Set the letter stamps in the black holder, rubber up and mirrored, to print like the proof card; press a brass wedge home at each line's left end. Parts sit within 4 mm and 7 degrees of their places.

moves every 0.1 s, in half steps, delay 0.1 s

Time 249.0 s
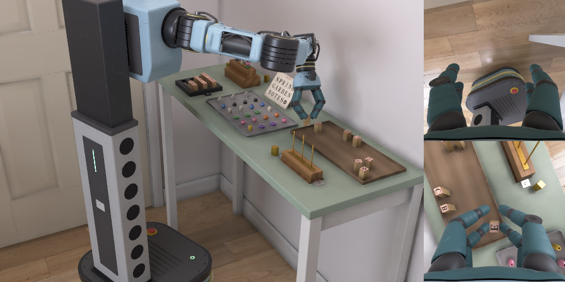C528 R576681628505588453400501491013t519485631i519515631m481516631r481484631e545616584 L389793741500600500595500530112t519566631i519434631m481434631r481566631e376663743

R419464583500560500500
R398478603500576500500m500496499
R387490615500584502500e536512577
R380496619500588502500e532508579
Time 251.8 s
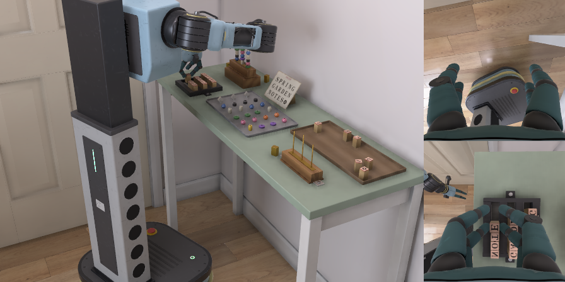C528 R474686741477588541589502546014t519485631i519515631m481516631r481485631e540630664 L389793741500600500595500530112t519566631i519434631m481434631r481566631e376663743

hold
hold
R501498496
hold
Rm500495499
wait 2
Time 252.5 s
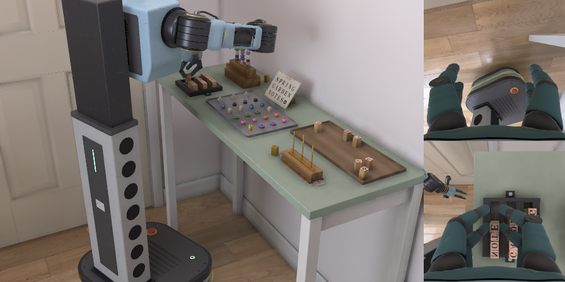C528 R475686741477588541589502546014t519485631i519515631m481515631r481485631e541631664 L389793741500600500595500530112t519566631i519434631m481434631r481566631e376663743

hold
Rm500494498
R501502496
R501508494500502500500
R501514494
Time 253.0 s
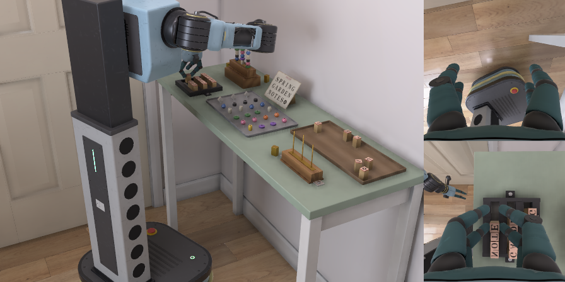C528 R475687741477588541589502546014t519485631i519515631m481515631r481485631e541631664 L389793741500600500595500530112t519566631i519434631m481434631r481566631e376663743

R501516494
R501516496
R503514495
R504512493
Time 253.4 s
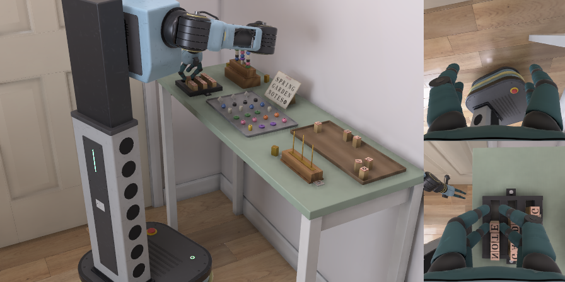C528 R475689740477588541589502545014t519485631i519515631m481515631r481485631e540632663 L389793741500600500595500530112t519566631i519434631m481434631r481566631e376663743

R504508489
R504506491
R502506492
R501506496
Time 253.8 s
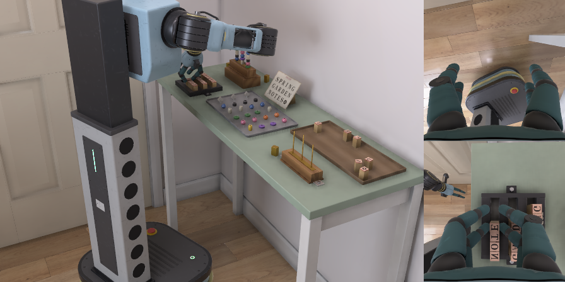C528 R476691739477588541589502545014t519485631i519515631m481515631r481485631e541633662 L389793741500600500595500530112t519566631i519434631m481434631r481566631e376663743

hold
Rm500493498
hold
hold
hold
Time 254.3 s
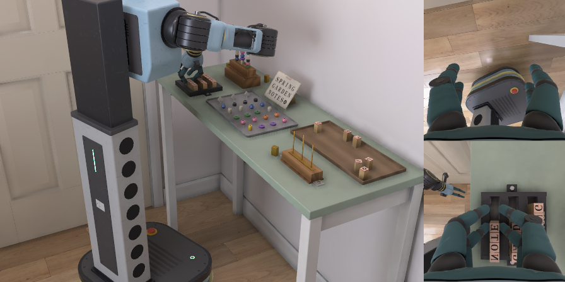C528 R476692739477588541589502545014t519485631i519515631m481515631r481485631e541633662 L389793741500600500595500530112t519566631i519434631m481434631r481566631e376663743

Rt500498500i500502500m500496499r500504498
Rr500503498
Rt500495500i500505500m500500499r500499498
Rm500501499r500499498
Rm500502499r500498499
Rm500502499
Rm500503500r500498501
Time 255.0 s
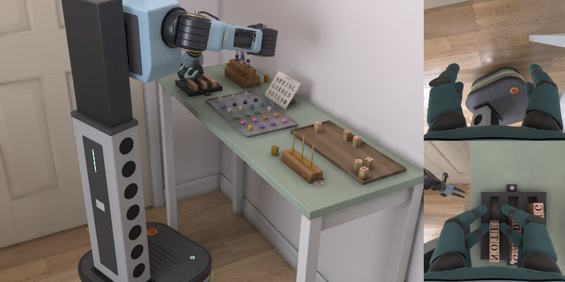C528 R476692739477588541589502545023t519480631i519519631m481517631r481483630e541633662 L389793741500600500595500530112t519566631i519434631m481434631r481566631e376663743

Rr500498501
R500486498m500502501r500498501e501486504
R501464496
R514444483498498500500
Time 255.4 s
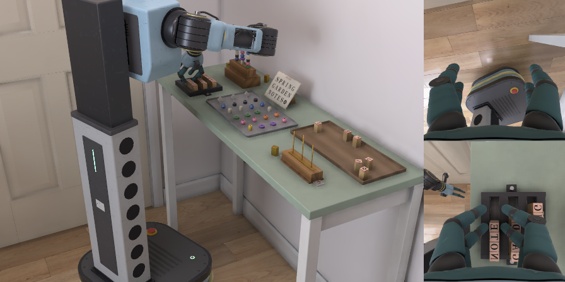C528 R476691739477588541589502545024t519480631i519520631m481519631r481481630e541633662 L389793741500600500595500530112t519566631i519434631m481434631r481566631e376663743

R541432462
R572440434497494497500
R599458411497492497500e562466395
R613480393495490497500e561468368
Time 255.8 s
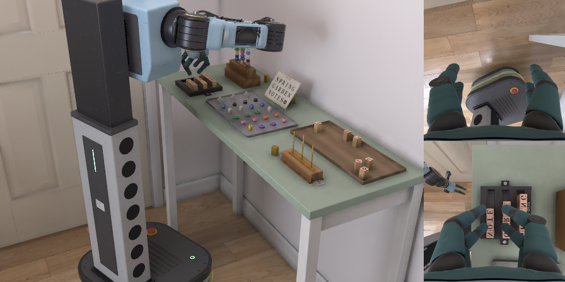C528 R483681732477589540588501547024t519480631i519520631m481520631r481480631e546627656 L389793741500600500595500530112t519566631i519434631m481434631r481566631e376663743

R619492386493490496500
R619498385493490496500
R618500382493490496500
R618502382493490496500
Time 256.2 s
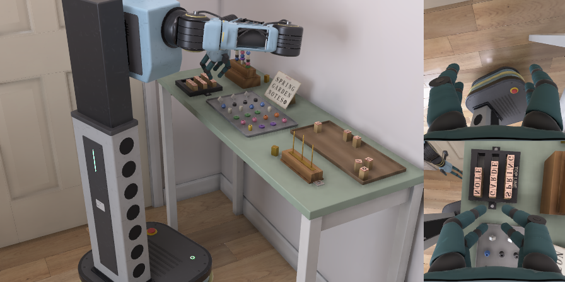C528 R504679714477590537586501552024t519480631i519520631m481520631r481480631e556623632 L389793741500600500595500530112t519566631i519434631m481434631r481566631e376663743

R616502380493490496500
R616502378491490496500
R614502377491492496500
R613502377493492496500
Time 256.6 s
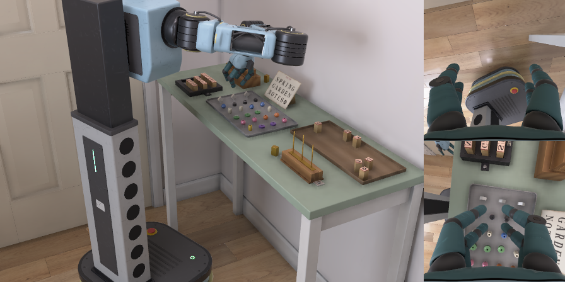C528 R524679693477592532582501557024t519480631i519520631m481520631r481480631e555620605 L389793741500600500595500530112t519566631i519434631m481434631r481566631e376663743

R611500375493490494500
R611500373493490494500
R609500372493490494500
R607502372493490494500
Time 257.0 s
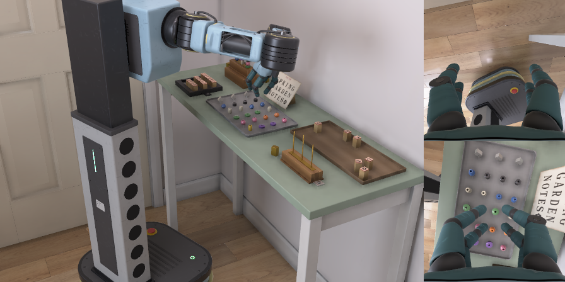C528 R543679672478593528579500561024t519480631i519520631m481520631r481480631e545616584 L389793741500600500595500530112t519566631i519434631m481434631r481566631e376663743

R606502371493490494500e451488442
R604502369493490494500e457492454
R604500367493490494500e463498461
R602500367493490494500
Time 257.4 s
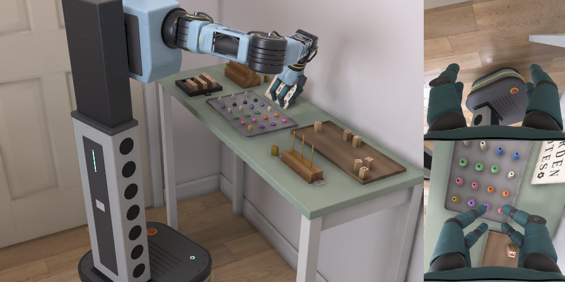C528 R561679651479595524576500565024t519480631i519520631m481520631r481480631e536613573 L389793741500600500595500530112t519566631i519434631m481434631r481566631e376663744

R601500366493492494500
R599502364493492494500
R597502363493492494500
R597500361493490494500
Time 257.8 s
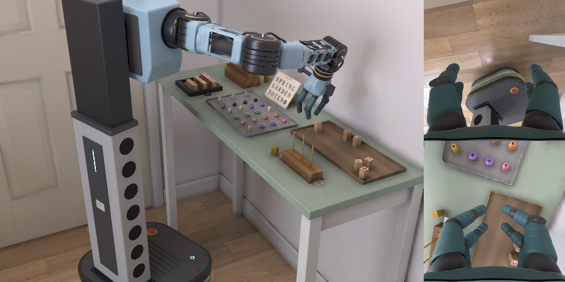C528 R579680628480596521572500569024t519480631i519520631m481520631r481480631e532612569 L389793741500600500595500530112t519566631i519434631m481434631r481566631e376663743

R595500361493490494500
R594502361493490494500
R592504360493490492500
R584510367493492492500
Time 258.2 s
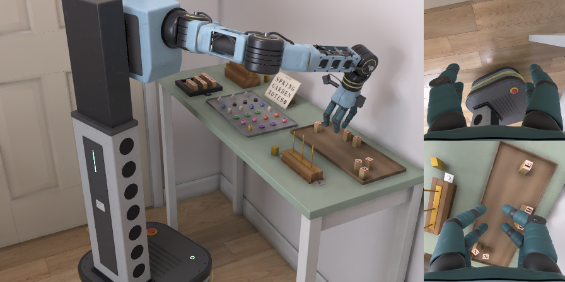C528 R595680605481597517568500573024t519480631i519520631m481520631r481480631e534612571 L389793741500600500595500530112t519566631i519434631m481434631r481566631e376663743

R575520379493492492500
R557532406495494495500
R535542440
R517540469
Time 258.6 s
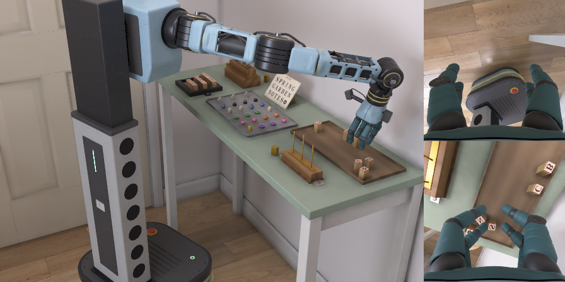C528 R608684586483597515565499576024t519480631i519520631m481520631r481480631e541615578 L389793741500600500595500530112t519566631i519434631m481434631r481566631e376663743

hold
R499508494497498497500
R498500498
R498498500498500498500
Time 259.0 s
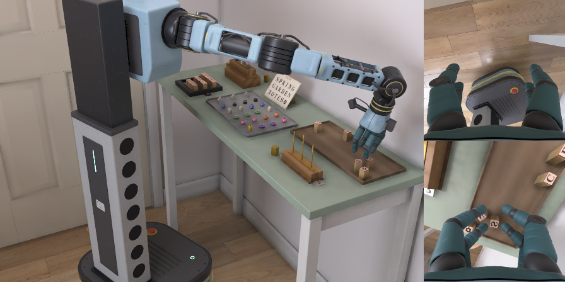C528 R609688583484598514564500577024t519480631i519520631m481520631r481480631e544617582 L389793741500600500595500530112t519566631i519434631m481434631r481566631e376663743

hold
R498498500
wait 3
R494498501
hold
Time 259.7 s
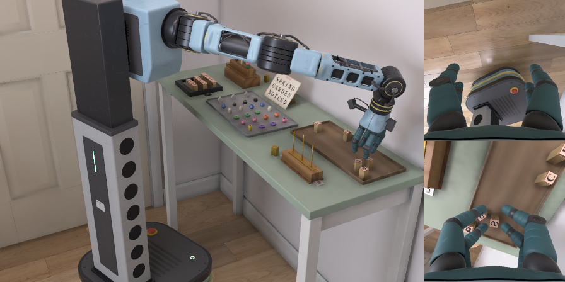C528 R609688583484598514564500576024t519480631i519520631m481520631r481480631e544617581 L389793741500600500595500530112t519566631i519434631m481434631r481566631e376663743

hold
hold
hold
R498504500
R500512498
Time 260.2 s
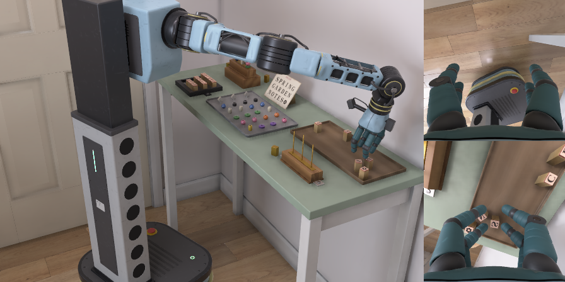C528 R609688583484598513564500576024t519480631i519520631m481520631r481480631e543616581 L389793741500600500595500530112t519566631i519434631m481434631r481566631e376663743

R498520498
R498524500
R498522500500500500500
R498518500
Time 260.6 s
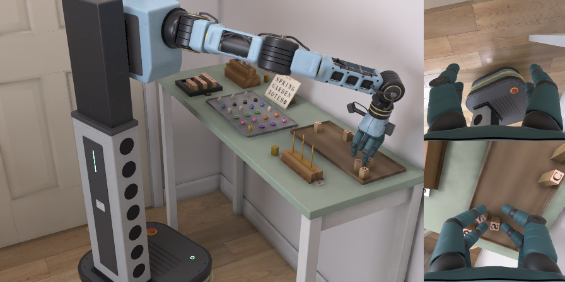C528 R609692583484598514565500576024t519480631i519520631m481520631r481480631e544617582 L389793741500600500595500530112t519566631i519434631m481434631r481566631e376663743

hold
hold
hold
Rt500505500i500495500m500495500r500504500
hold
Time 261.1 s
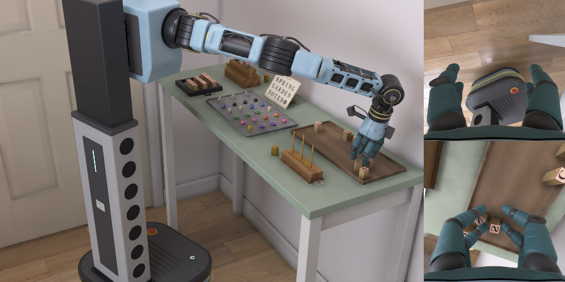C528 R609694583484598514564500577024t519480631i519520631m481520631r481480631e545618583 L389793741500600500595500530112t519566631i519434631m481434631r481566631e376663743

hold
Rt500505498i500491497m500491497r500509498
Rt500510495i500483492m500482492r500517493
R498490502t500500501i500501500m500499500r500501500
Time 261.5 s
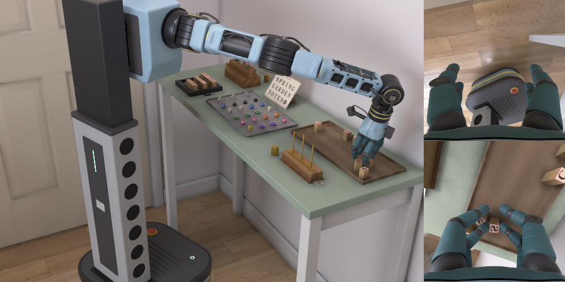C528 R609694583484598514564500576013t519485631i519514631m481516631r481484631e545618583 L389793741500600500595500530112t519566631i519434631m481434631r481566631e376663743

R498480502t500497502
R498466500i500509504r500500501
R497456497
R496452499r500502500
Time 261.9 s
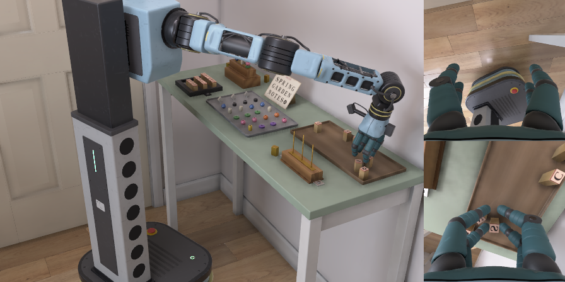C528 R609691583484598513564500576011t519486631i519513630m481516631r481484631e544617582 L389793741500600500595500530112t519566631i519434631m481434631r481566631e376663743

R496456499
R498470502
R498484500
Rm500498499r500503499
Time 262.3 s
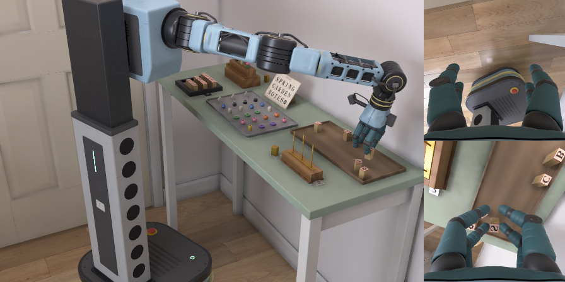C528 R609684583484598513564500577013t519485631i519515631m481516632r481484632e543616580 L389793741500600500595500530112t519566631i519434631m481434631r481566631e376663743

hold
hold
R490478508
R481460521m500497499r500503499
